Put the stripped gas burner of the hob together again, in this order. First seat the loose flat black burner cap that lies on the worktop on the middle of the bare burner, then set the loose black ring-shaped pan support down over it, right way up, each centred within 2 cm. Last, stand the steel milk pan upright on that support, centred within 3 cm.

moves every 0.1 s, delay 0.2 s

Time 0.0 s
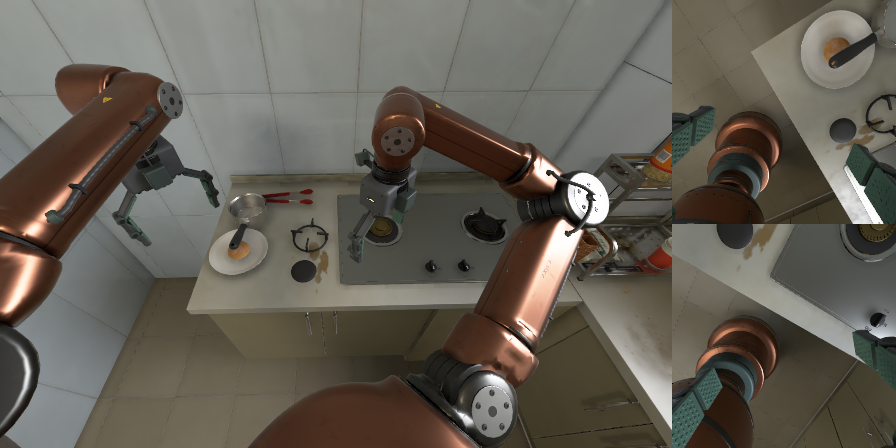C549 R523619342500600500570500572138e602587336 L418608346500600500570500572138e425559258

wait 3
R501501501500501500500
R501502502500502500500
R502503504500503500500 L500500499
R502503505501503501500
R503504506501504501500
R503505506501504501500e504508500
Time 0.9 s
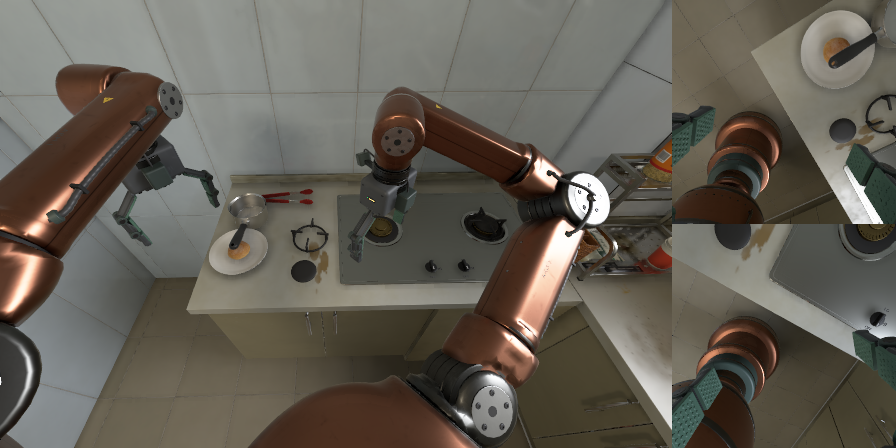C549 R523620343500600500571500570138e603588336 L418608346500600500570500572138e425559258

R503506508500505501500e503510502
R503507509500505501500e503511502
R503509510500506501500e504511501
R503510510500506501500e505512501
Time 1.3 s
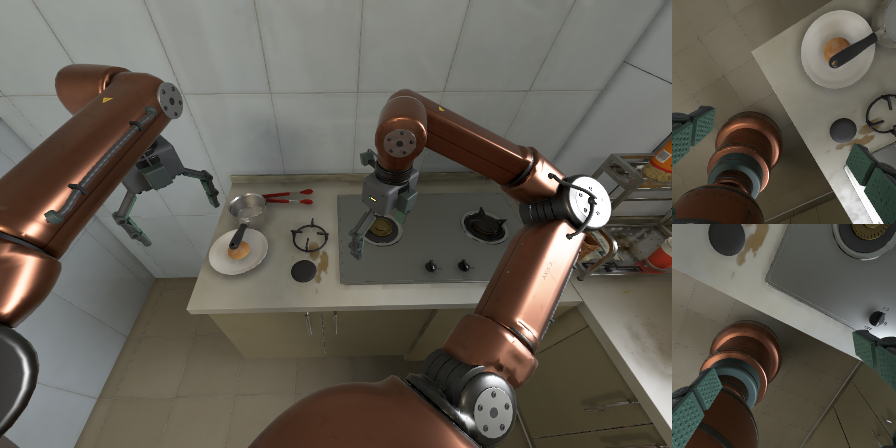C549 R524621345499600501574500567138e604590336 L418608346500600500570500572138e425559258

R503511511500507502500e504513501
R502513512500507502500e504515502
R501515512500507502500e503516503
R499516512499507502500e501517505
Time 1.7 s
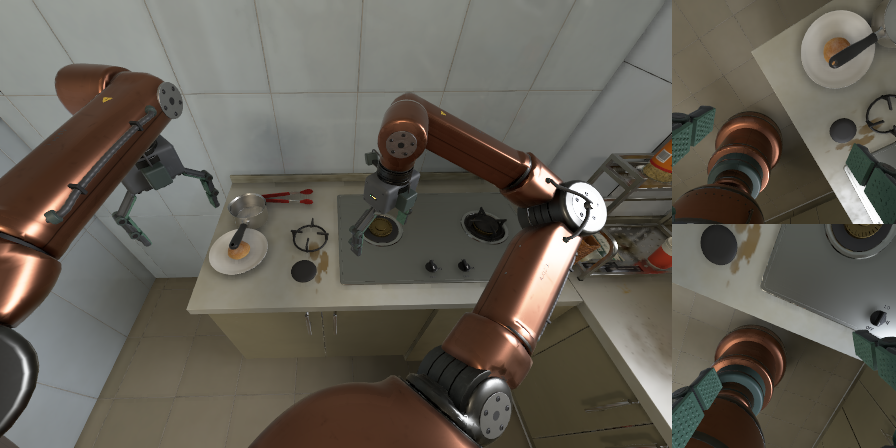C549 R525625349497600500579502561138e606595336 L418608346500600500570500572138e425559258

R497516512499506502500e500518506
R496517511498506502500e498518507
R494518511499505502500e497520508
R492520510498505502500e495520509
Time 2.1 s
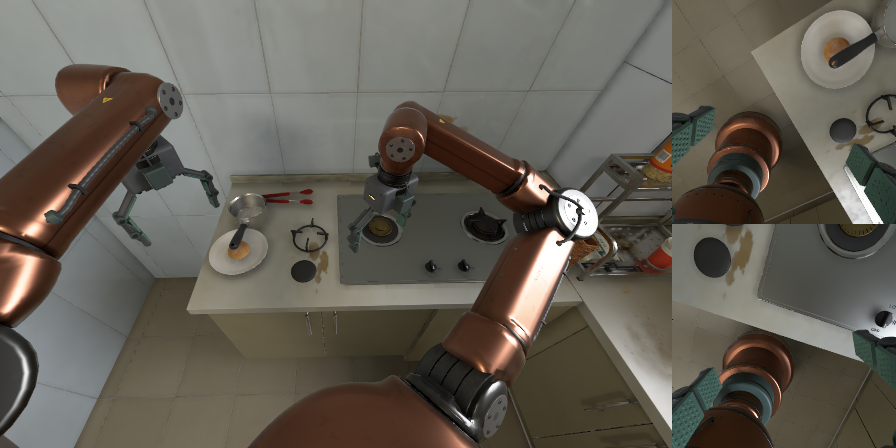C549 R525630353495600500583504555138e606599338 L418608346500600500570500572138e425559258

R489520509498505502500e493522511
R487520509498504501500e490521513
R484520508498503501500e488520514
R482520507499502501500e486518514
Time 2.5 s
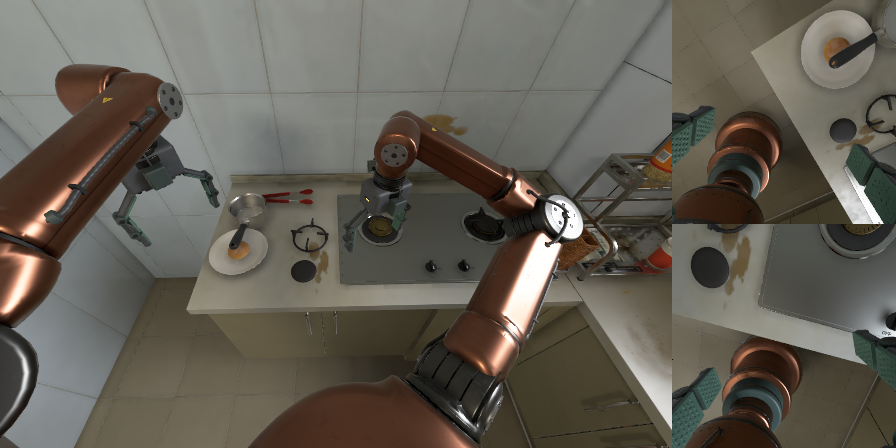C549 R523636356493600498586507550138e605605340 L418608346500600500570500572138e425559258

R480520506499502501500e483518515
R478519504e481519516
R477517503499501500500e479517517
R476516502499500500500e478514516
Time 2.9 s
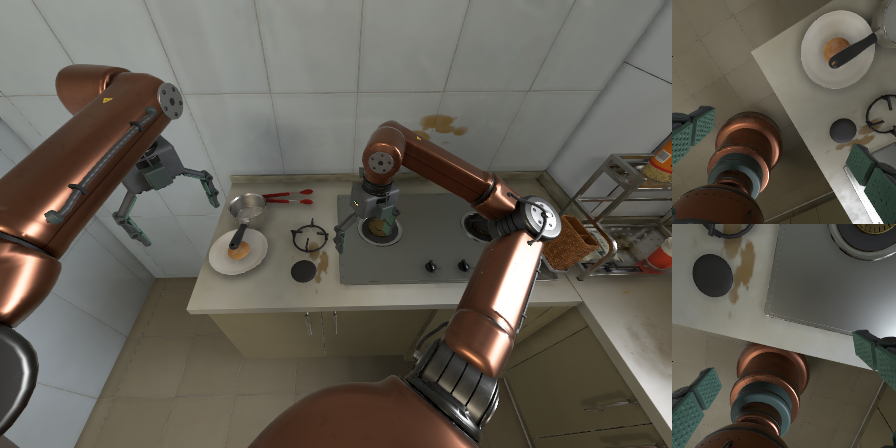C549 R516644360493600496588509547138e599613347 L418608346500600500570500572138e425559258

R475514502e478510515
R475514500500499500500e479509514
R475513500501498499500e478507514
R476512499e478505513
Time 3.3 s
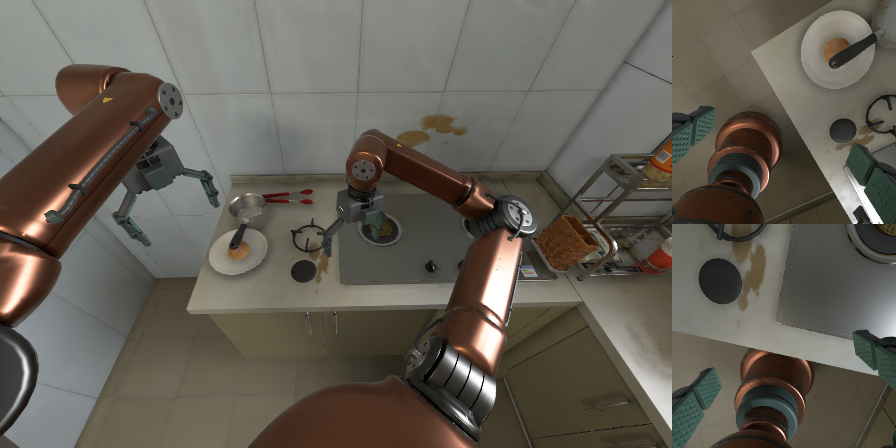C549 R509649361493600495588509546138e593616351 L417608346500600500570500572138e425559258

R477509499501498498500e477502513
R479507498501498499500e478500511
R480506498502498498500e481498510
R482506499e482496508
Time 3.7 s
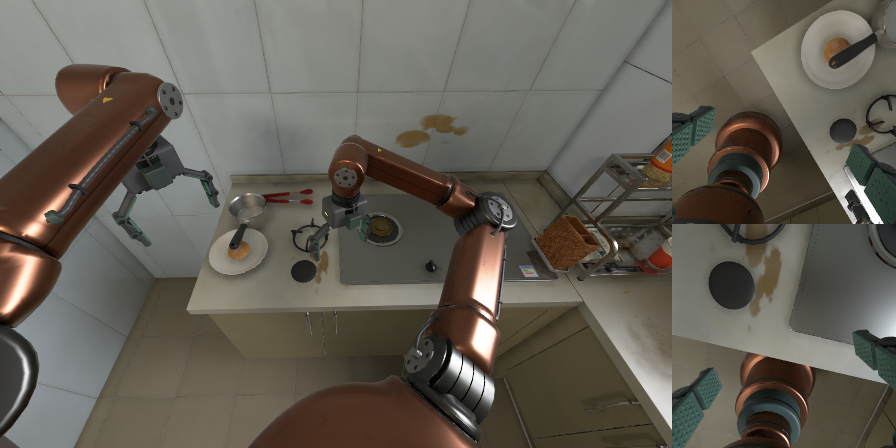C549 R501653360496600495587506548138e584617356 L418608346500600500570500572138e425559258

R483505498502499499500e482498508
R485504498502498499500e486497506
R487503498502498499500e485497506
R489502499502498499500e490494504
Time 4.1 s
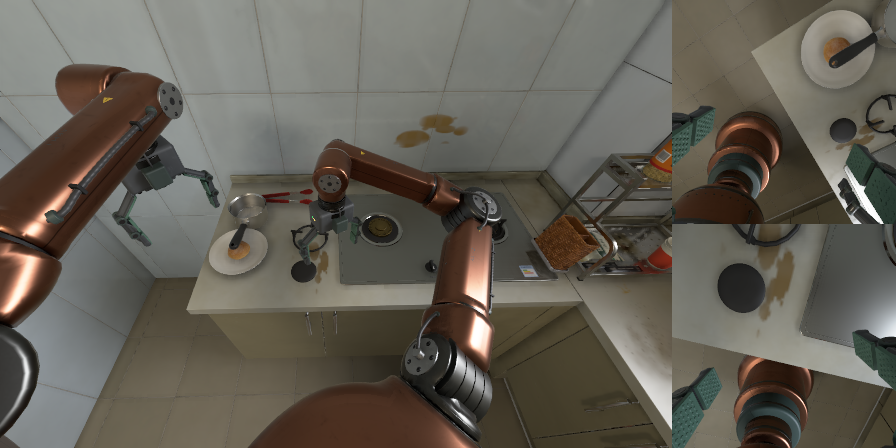C549 R495655360498600497587503550138e579617359 L418608346500600500570500572138e425559258

R491502498502499499500e490497504
R493501499e494496502
R496500499
R498500499
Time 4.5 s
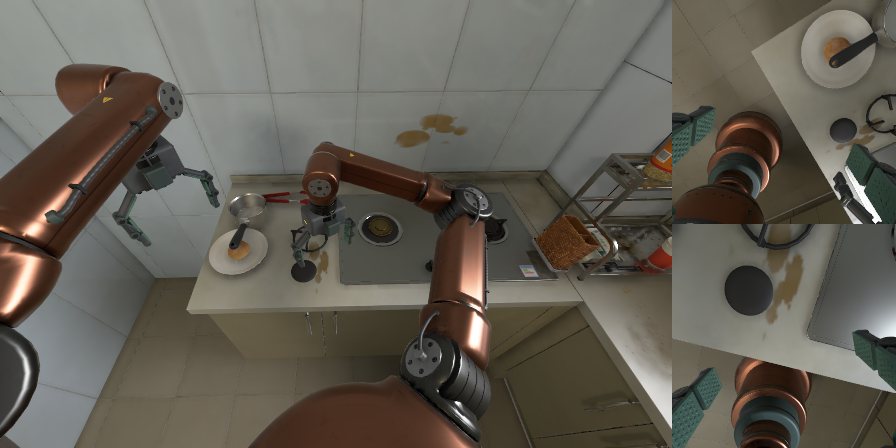C549 R491656360500600499586501552138e575616361 L418608346500600500570500572138e425559258

hold
hold
hold
hold
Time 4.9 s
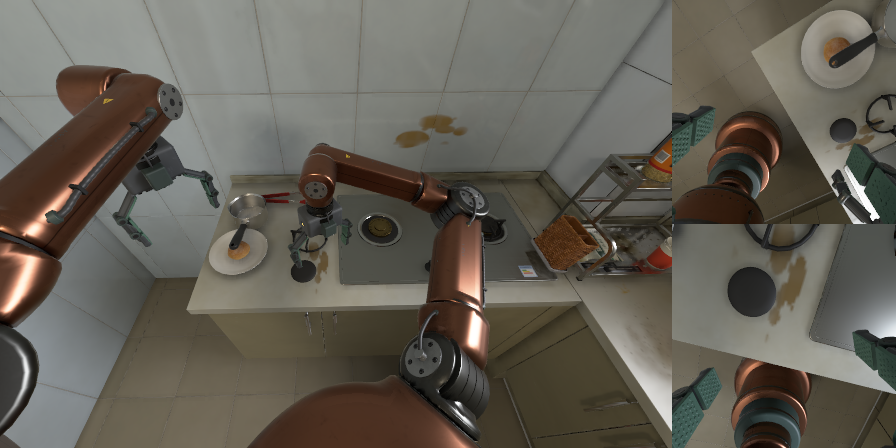C549 R490657360500600500586500552138e573616361 L417609346500600500570500572138e425559258

hold
hold
R492510504500502500466e493498502
R483523509500505500500e486504505
R472538514500507499500e478513508
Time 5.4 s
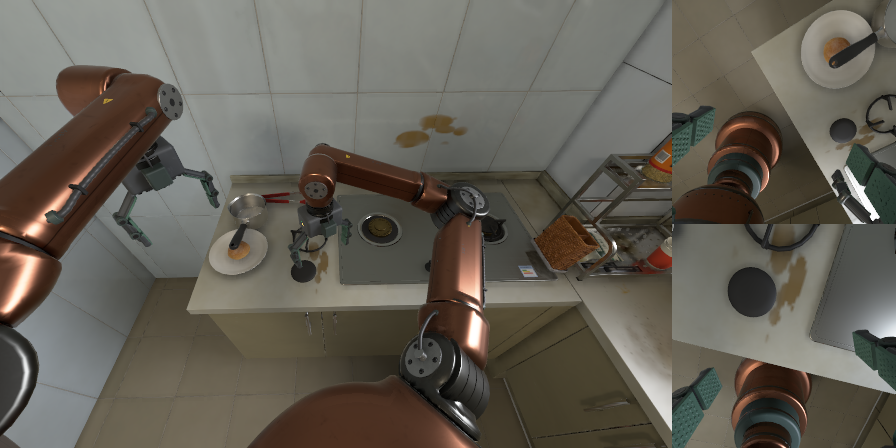C549 R490657360500600500586500552138e573616361 L417609346500600500570500572138e425559258

R465548518500508500500e470525509
R463554518501508500500
R466557517501507501500
R474553512501505501500
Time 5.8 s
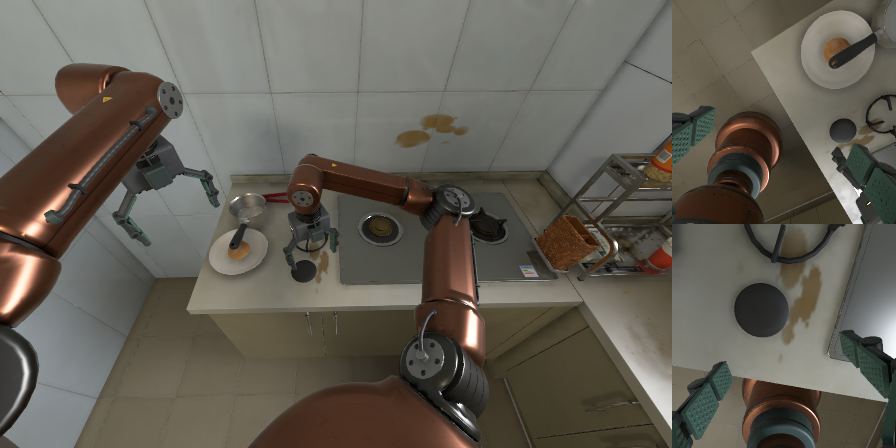C549 R481669365501600499589500545114e567619363 L418608346500600500570500572138e425559258

R483544508
R492528503
hold
R500504500
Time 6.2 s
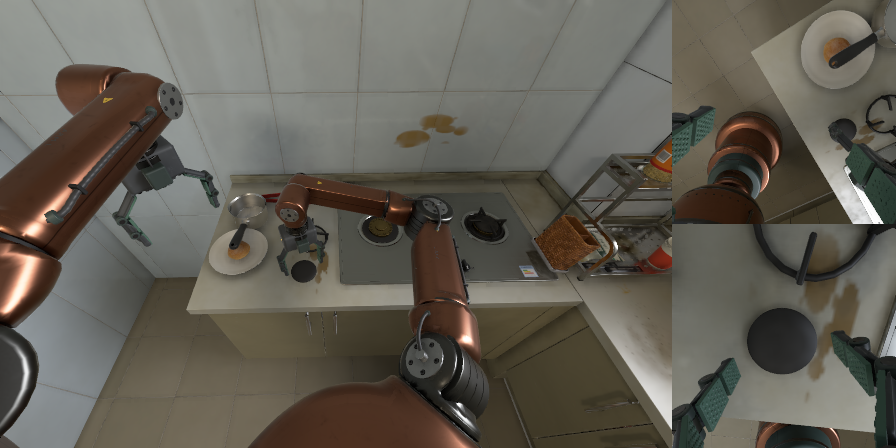C549 R473686369501600499592500540104e559629365 L418608346500600500570500572138e425559258

hold
hold
hold
hold
hold
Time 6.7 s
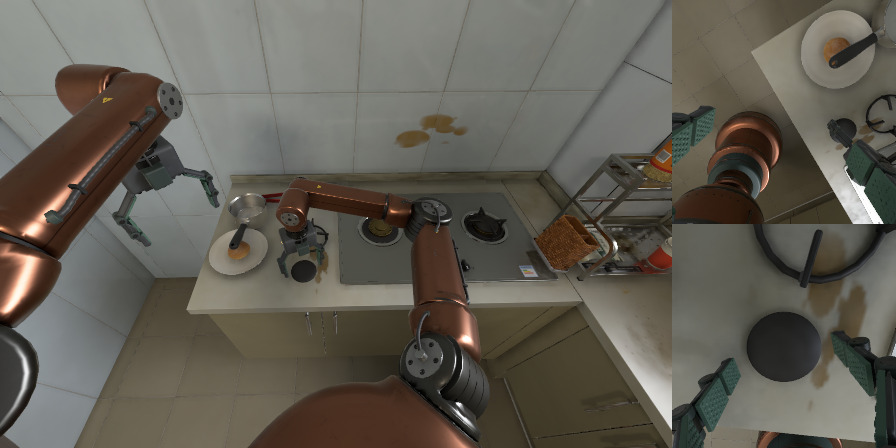C549 R473688369500600500592500540104e559630365 L418608346500600500570500572138e425559258

R500499499
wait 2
R500500499
R499503500
R499505500
R500507500500501500500
R500507500
R500507500
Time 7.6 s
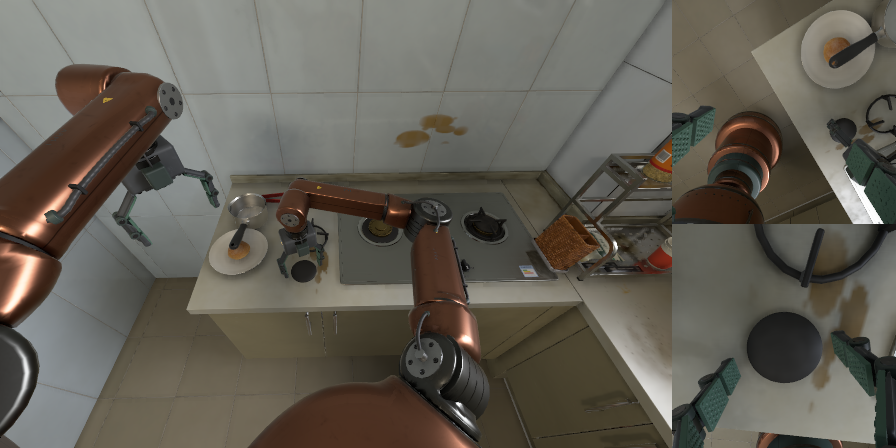C549 R472689369500600500592500540104e559631365 L418608346500600500570500572138e425559258

R500507500
R500507500
R500507500
R500507499
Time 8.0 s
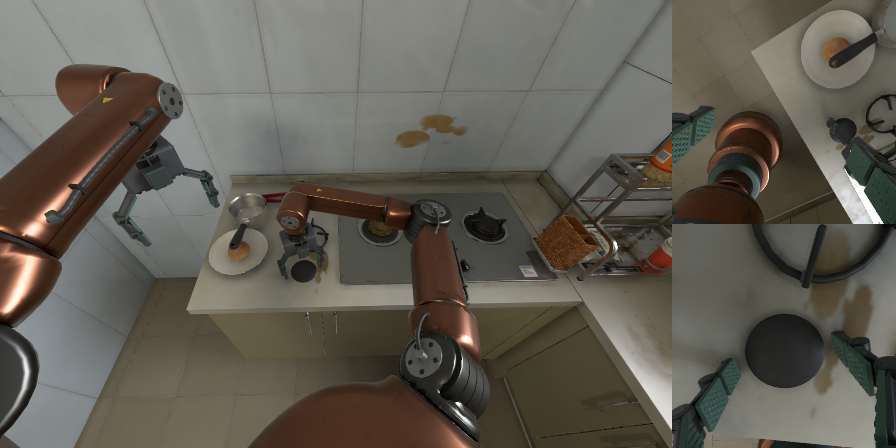C549 R472692369500600500592500539104e559632364 L418608346500600500570500572138e425559258

R500507499
R500499500
hold
hold
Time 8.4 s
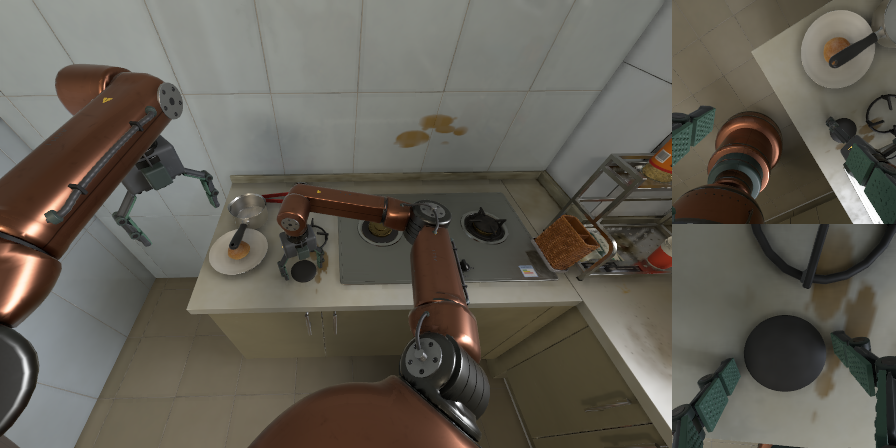C549 R472693370500600500592500539104e559633365 L418608346500600500570500572138e425559259

hold
R500500499
hold
R500499499
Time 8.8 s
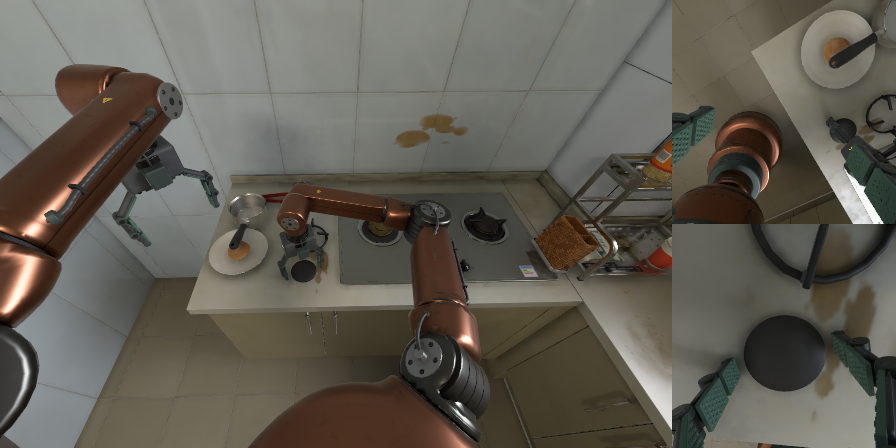C549 R472693369500600500592500539104e559632364 L418608346500600500570500572138e425559258

R500497499
R500495499500500500490
R500495500500500500466
hold
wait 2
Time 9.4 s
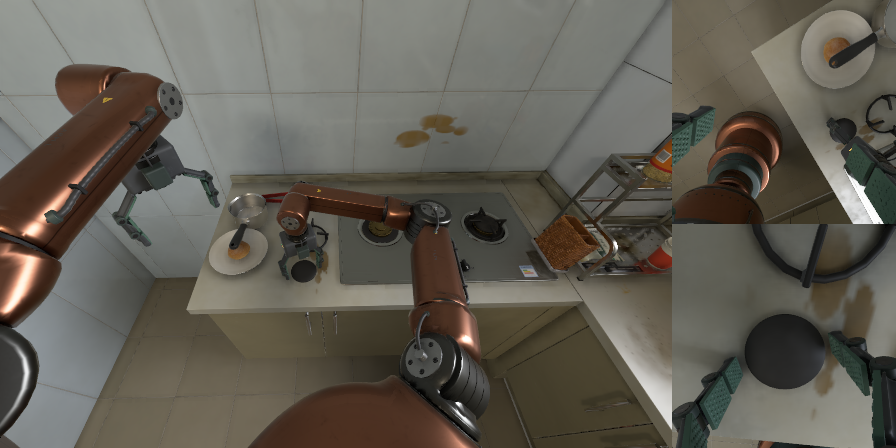C549 R472692369500600500592500539095e559632364 L418608346500600500570500572138e425559258

hold
hold
hold
R500498499
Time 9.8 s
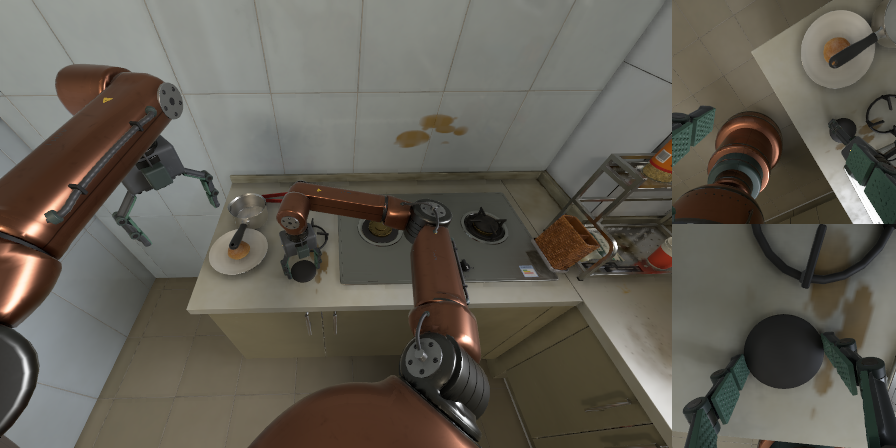C549 R472692369500600500592500539085e559632365 L418608346500600500570500572138e425559258

R500492499
R500484500
R500470500
R500464499
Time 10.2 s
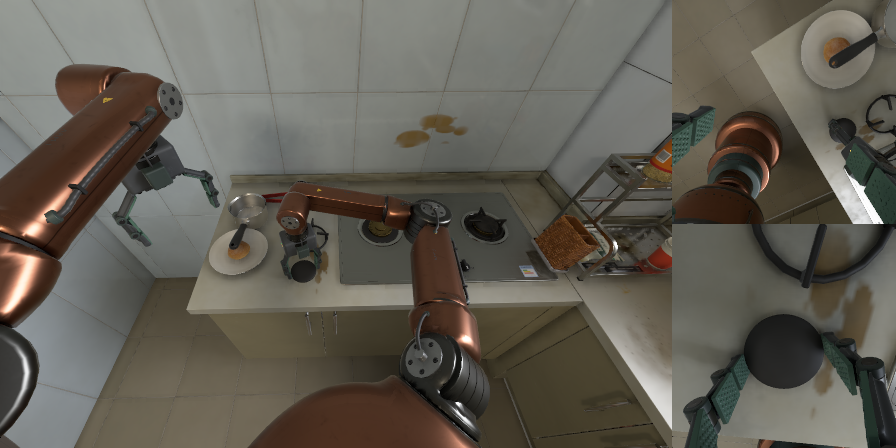C549 R472691369500600500592500539085e559632364 L418608346500600500570500572138e425559258

R500470499
hold
R500494500
hold
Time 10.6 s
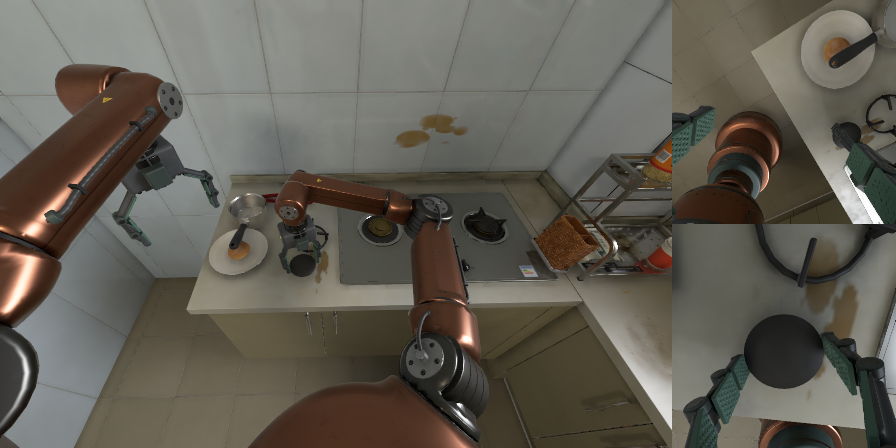C549 R472681369500600500592500539084e558627365 L418608346500600500570500572138e425559258

hold
R501498500
R507491504
R515485509500502500500
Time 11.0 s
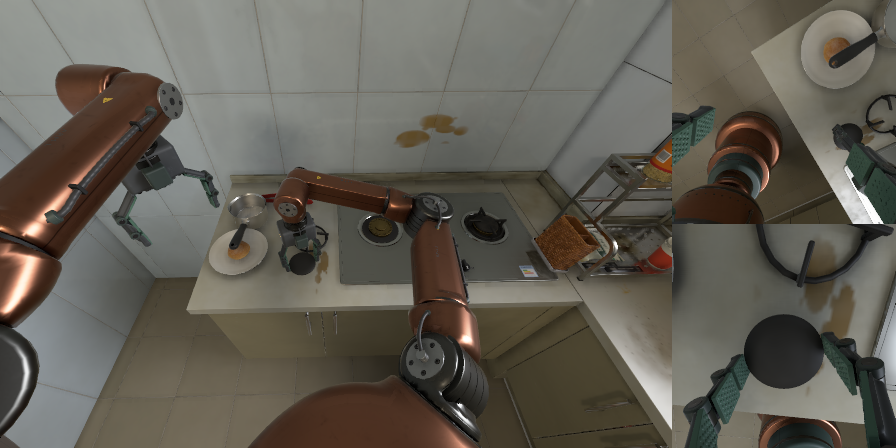C549 R472680369500600500592500539084e558627365 L418608346500600500570500572138e425559258

R529484519500505500500
R542489527500509500500
R551495533500512499500
R555499536500513499500
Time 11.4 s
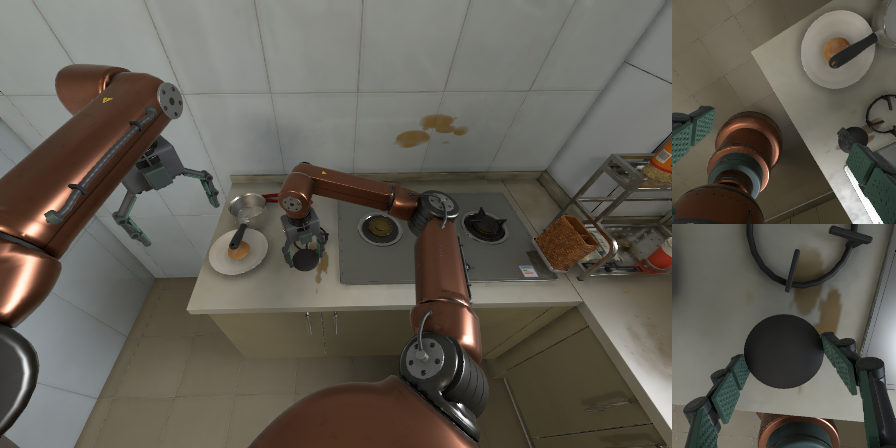C549 R477677372500600500593500537084e562624365 L418608346500600500570500572138e425559258

R555501536500513499500
R556501536500512500500
R556501536500512500500
R556501536501512500500
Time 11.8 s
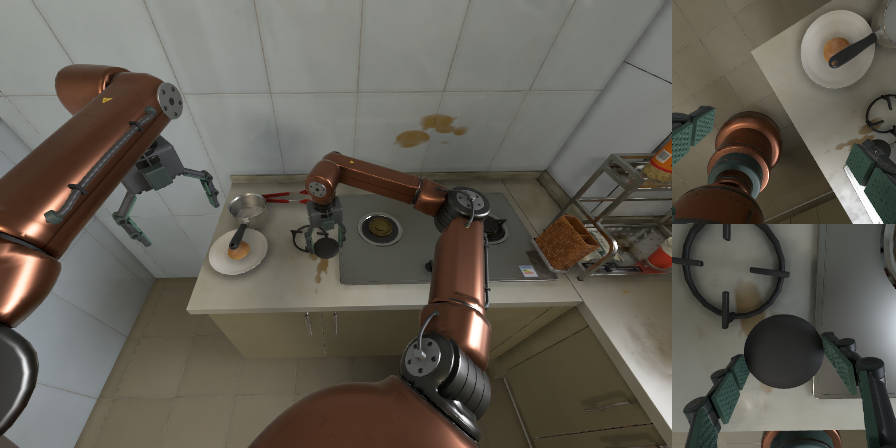C549 R496676385500600500598500522084e580615358 L418608346500600500570500572138e425559258

R555500536501513499500
R555501536501513499500
R556501537501513499500
R556502536501513500500
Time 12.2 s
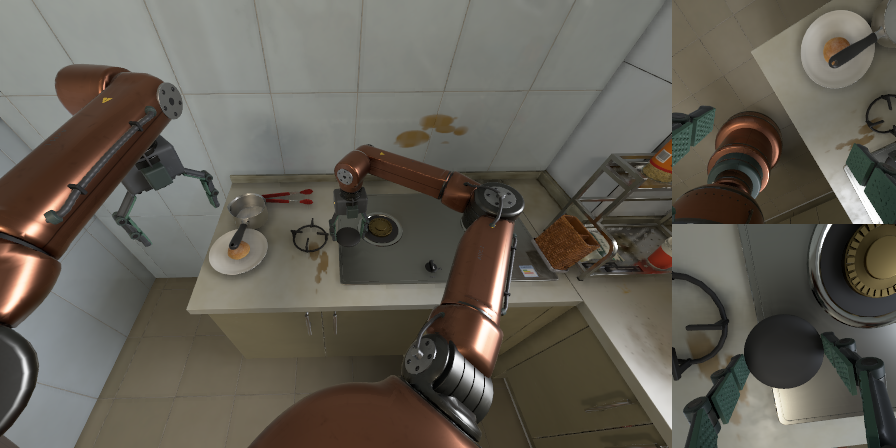C549 R513677395500600500599500510084e588609353 L418608346500600500570500572138e425559258

R554503535501512500500
R550506532500512500500
R538512524500508499500
R525515516
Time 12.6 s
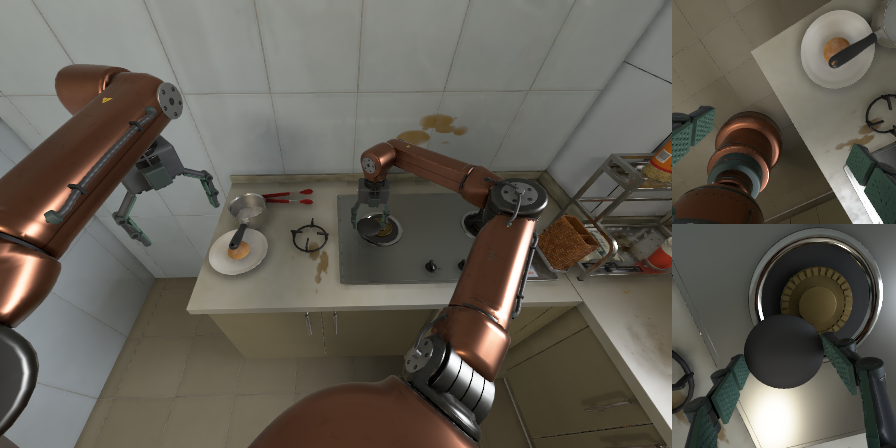C549 R533678409500600500600500493084e595602348 L418608346500600500570500572138e425559258

R512513508
hold
hold
hold
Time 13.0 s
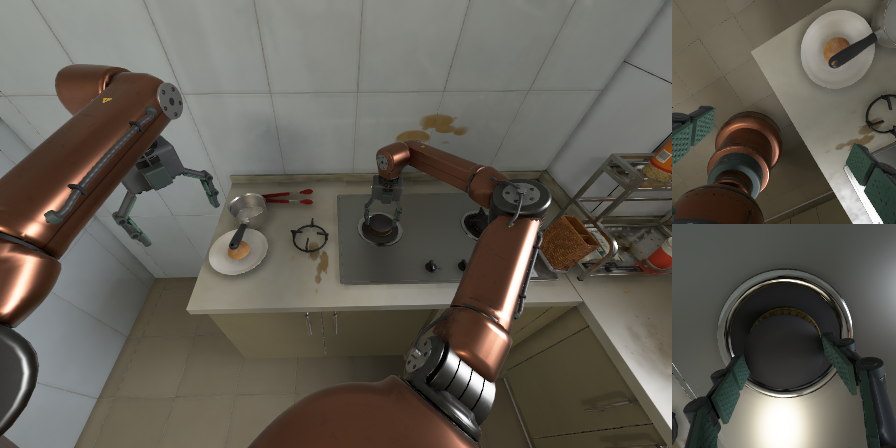C549 R542683414501600499599499488084e595603347 L418608346500600500570500572138e425559258

R500502499501500501500
R500505499
R500508499
R500508499
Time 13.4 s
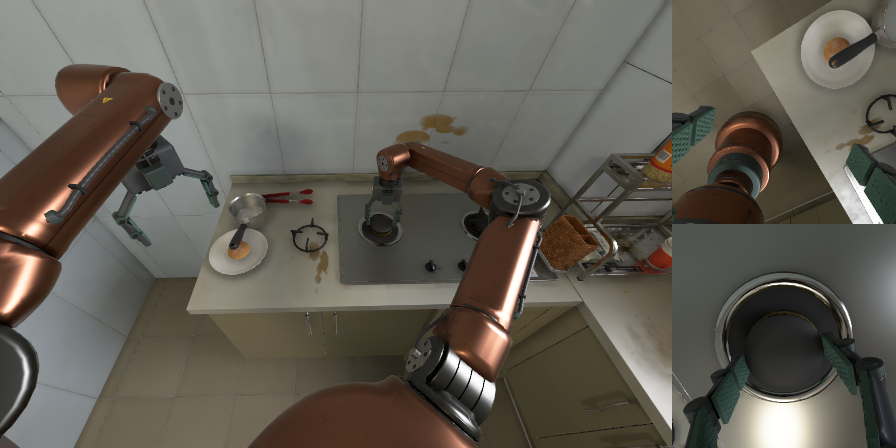C549 R542684414500600500599500488084e596602347 L418608346500600500570500572138e425559258

hold
hold
R500500499
hold
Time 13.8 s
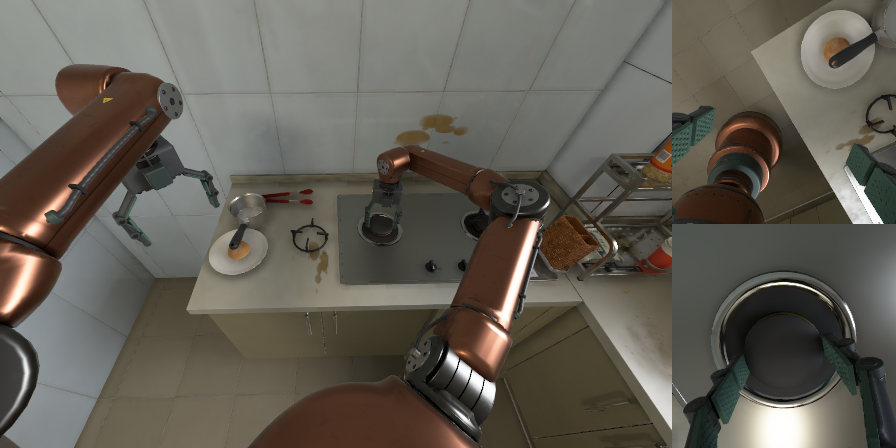C549 R542686414500600500599500488085e596603347 L418608346500600500570500572138e425559258

hold
R500500499500500500513
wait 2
R500500500
hold
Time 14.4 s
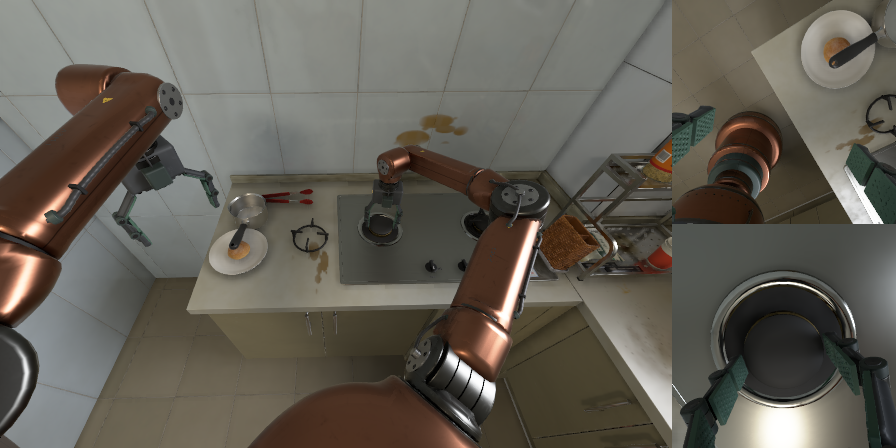C549 R542686414500600500599500488096e596603347 L418608346500600500570500572138e425559258

hold
R498492499
R494480499
R481471497
R462471495
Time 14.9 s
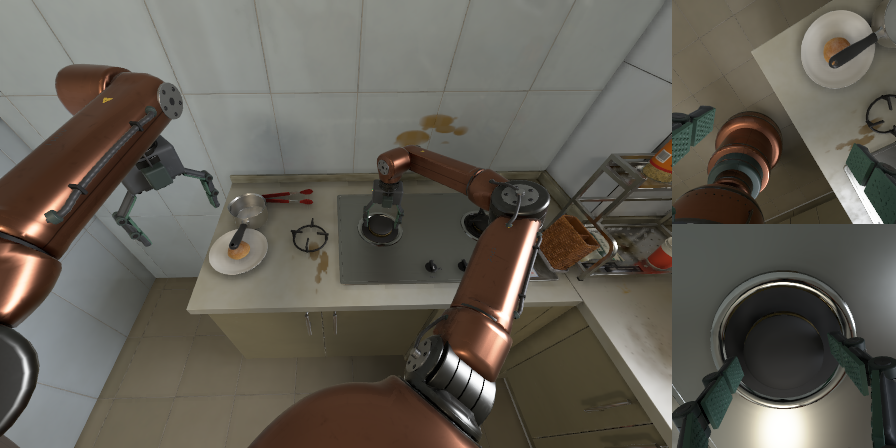C549 R542686414500600500599500488098e596603347 L418608346500600500570500572138e425559258

R444479493
R434489493
R430495492500500500468
R429498491
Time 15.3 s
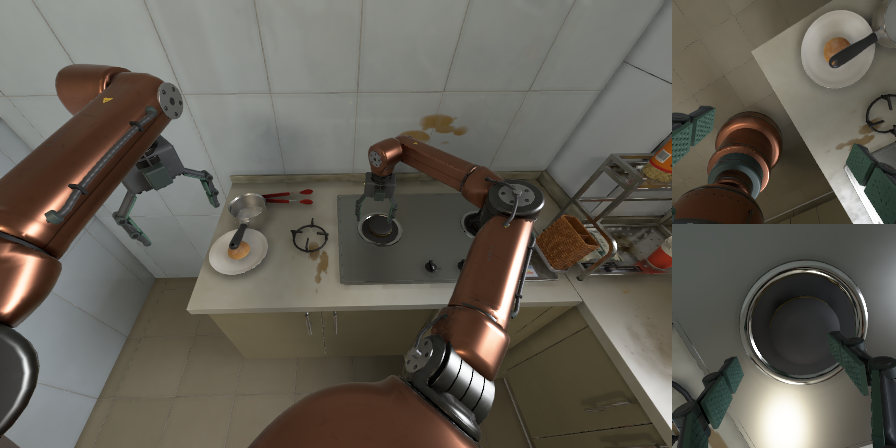C549 R532677413500600500599500488098e592606350 L418608346500600500570500572138e425559258

R428498491
R427499491
R428499491
R428500491500500501500
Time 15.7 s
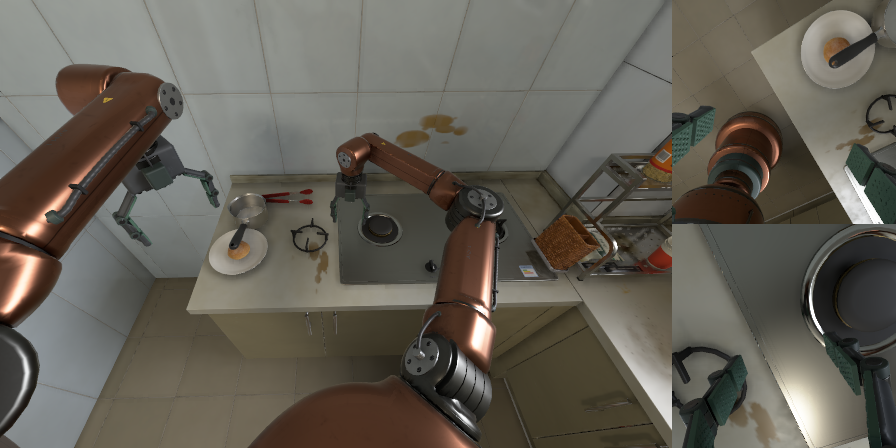C549 R509676411500600500599500488085e578617359 L418608346500600500570500572138e425559258

R429499491
R429499491
R436499492
R446499493
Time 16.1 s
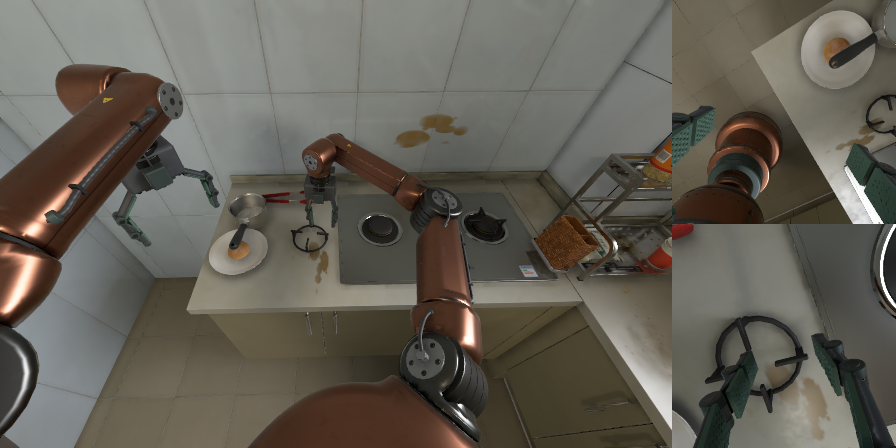C549 R485676409500600500599500488066e559623365 L418608346500600500570500572138e425559258

R462499495
R479499497
hold
R499500499500501500500
